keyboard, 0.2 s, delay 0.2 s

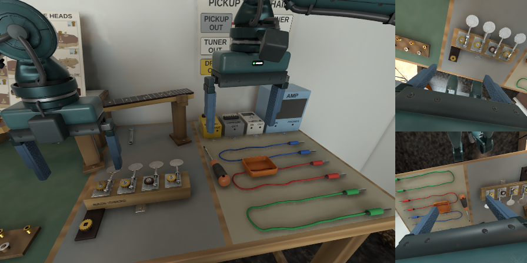R 82 143 290, 0 100 0, -97 0 -22, 110. L -207 207 238, 0 100 0, 97 0 22, 110. Base. Camera 374, 0 49 87, 100 0 0

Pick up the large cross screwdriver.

B 5 3 -0.7
